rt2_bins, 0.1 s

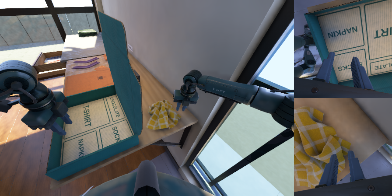R 547 -189 879, 11 2 -99, -12 -99 -3, 21. L 347 292 998, 5 0 -100, 100 0 5, 34. Base. Head 0 41. Camera 113 0 1340, 75 0 -66, 0 -100 0

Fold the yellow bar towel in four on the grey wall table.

0 129 133 135 131 127 117 192 128 128 128 128 128 128 176 128 128 128 128 128
